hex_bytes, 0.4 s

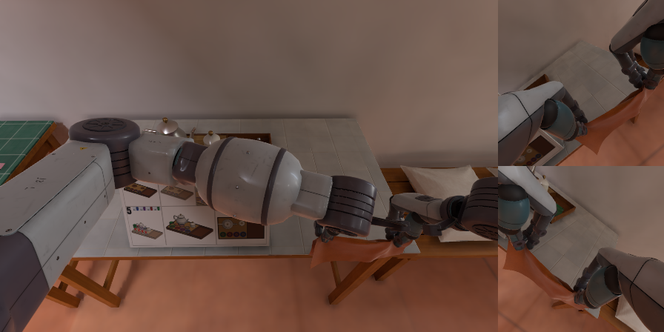R 371 581 276, 1 98 -18, -11 18 98, 0, tips 20 44 155, 31 62 155, 6 62 155. L 195 581 283, 0 98 -19, -13 -18 -97, 0, tips 21 -49 154, 29 -67 156, 6 -63 155. Base. Head 0 49. Camera 723, 0 75 66, 100 0 0

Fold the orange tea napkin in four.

80D7BCAC387C7FC7D9FFF8008008008008008008008008008268EEAB97628147D8FFF800800800800800800800800800800800800800800
